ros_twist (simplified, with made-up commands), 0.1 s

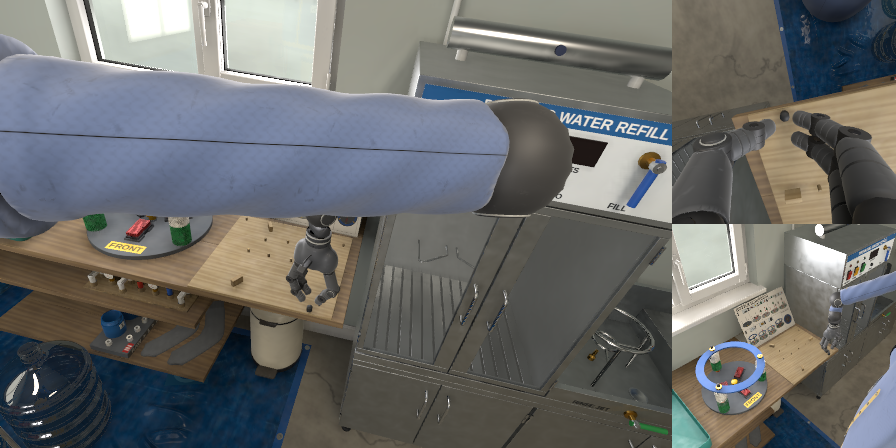R 517 -622 64, -1 0 -100, 47 88 0, 21, tips 0 -23 176, 15 20 178, -15 21 178. Base. Camera -155 -596 760, 82 -8 -57, -1 -99 11

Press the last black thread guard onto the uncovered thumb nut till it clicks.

twist: {linear: {x: -0.002, y: -0.002, z: -0.006}, angular: {x: 0.00, y: 0.00, z: 0.00}}
gripper: {position: 0.021}
thumb: {thumb_x: 0.000, thumb_y: 0.000, thumb_z: 0.000}
index: {index_x: 0.000, index_y: 0.000, index_z: 0.000}
middle: {middle_x: 0.000, middle_y: 0.000, middle_z: 0.000}
cmd_vel: {linear: {x: 0.000, y: 0.000}, angular: {z: 0.00}}
